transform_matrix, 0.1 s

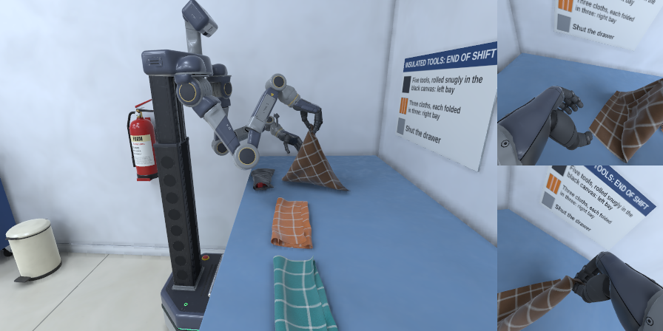R 522 -88 1095, 19 10 -98, 98 0 19, 0, tips 17 40 124, 22 52 126, 4 48 126, -13 47 122, -27 49 109. L 464 180 936, 13 -75 -65, -98 -19 2, 52, tips 15 -14 124, 21 -80 125, 4 -80 125, -12 -81 121, -28 -83 109. Base. Camera 389 -1168 1282, -12 95 -30, 99 11 -4
right matrix: -0.018 0.982 0.189 0.522 0.995 -0.002 0.104 -0.088 0.102 0.189 -0.977 1.095; gripper: 0.000; thumb: 0.017 0.040 0.124; index: 0.022 0.052 0.126; middle: 0.004 0.048 0.126; ring: -0.013 0.047 0.122; little: -0.027 0.049 0.109
left matrix: 0.141 -0.982 0.127 0.464 -0.635 -0.188 -0.749 0.180 0.760 0.025 -0.650 0.936; gripper: 0.052; thumb: 0.015 -0.014 0.124; index: 0.021 -0.080 0.125; middle: 0.004 -0.080 0.125; ring: -0.012 -0.081 0.121; little: -0.028 -0.083 0.109
base: 0.000 0.000 0.000

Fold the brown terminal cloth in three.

right matrix: -0.032 0.971 0.238 0.528 0.994 0.007 0.105 -0.086 0.101 0.240 -0.966 1.118; thumb: 0.017 0.054 0.119; index: 0.020 0.041 0.122; middle: 0.005 0.043 0.123
left matrix: 0.127 -0.976 0.180 0.462 -0.525 -0.220 -0.822 0.178 0.841 0.010 -0.540 0.934; gripper: 0.053; thumb: 0.015 -0.013 0.124; middle: 0.004 -0.081 0.125; ring: -0.012 -0.082 0.121; little: -0.027 -0.083 0.109
